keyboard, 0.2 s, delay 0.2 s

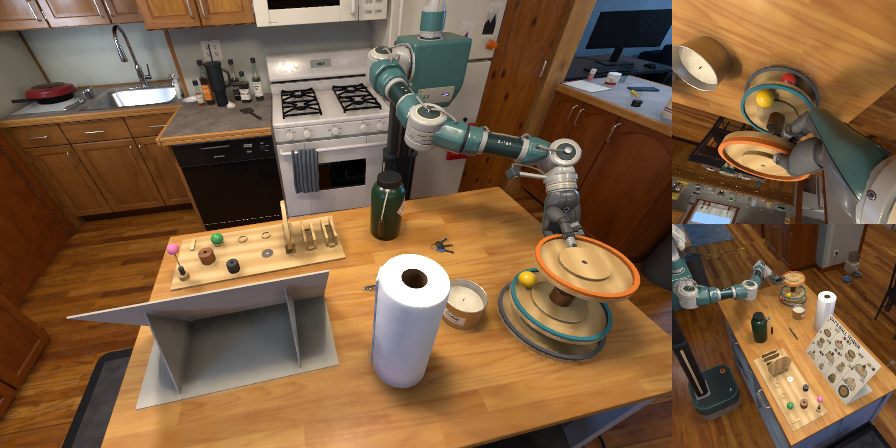R 490 485 482, -13 8 -99, 13 99 6, 4, tips 15 34 125, 26 52 126, 4 54 125, -10 43 56, -22 42 51. Base. Camera 667, -2 64 77, 100 4 0

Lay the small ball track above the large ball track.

> f17 j1 x4
